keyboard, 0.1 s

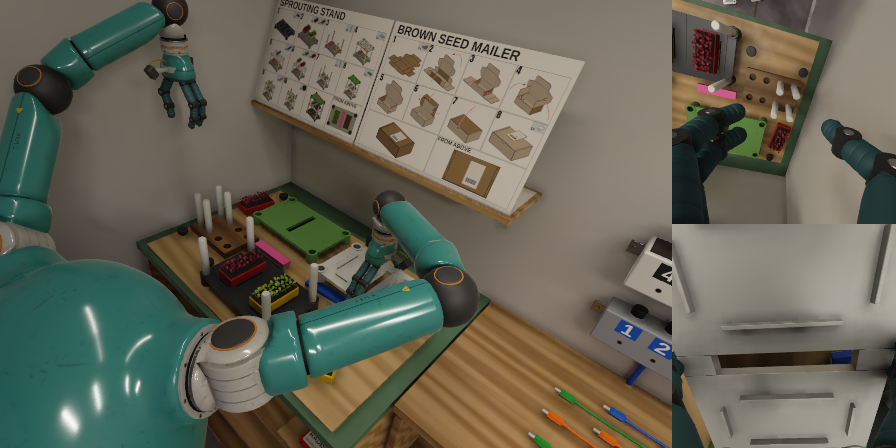R 155 695 752, 0 100 1, -70 1 -72, 126, tips 0 -90 136, 12 90 136, -12 90 136. L -343 374 961, -2 100 0, -84 -2 54, 67, tips 0 42 145, 12 -41 146, -12 -41 146. Base. Camera 768, 5 57 82, 100 -8 0

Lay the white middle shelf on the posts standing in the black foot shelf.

R> a3 r13 s2
